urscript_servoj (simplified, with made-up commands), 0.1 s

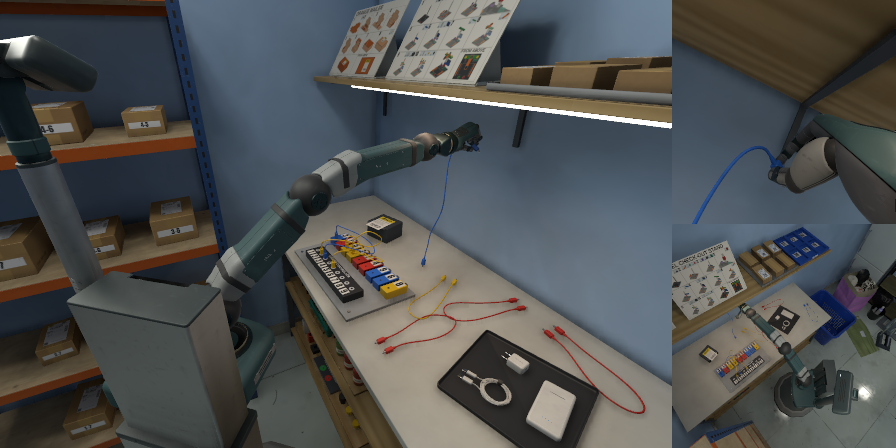R joints 44 43 43 5 17, 679 -574 486, 68 -43 -60, 28 -60 75, 0, tips 16 37 124, 16 59 125, 7 45 63. Torso joints 603. Base. Camera -438 -438 742, 86 25 -45, 26 -96 -3
servoj([0.7765, 0.7551, 0.7440, 0.0959, 0.2943])
rq_move(254)
set_thumb([0.016, 0.037, 0.124])
set_index([0.016, 0.059, 0.125])
set_middle([0.007, 0.045, 0.063])
set_torso([0.603])
set_base([0.000, 0.000, 0.0000])

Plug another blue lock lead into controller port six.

servoj([0.7770, 0.7560, 0.7422, 0.0953, 0.3018])
rq_move(255)
set_thumb([0.019, 0.051, 0.119])
set_index([0.018, 0.046, 0.121])
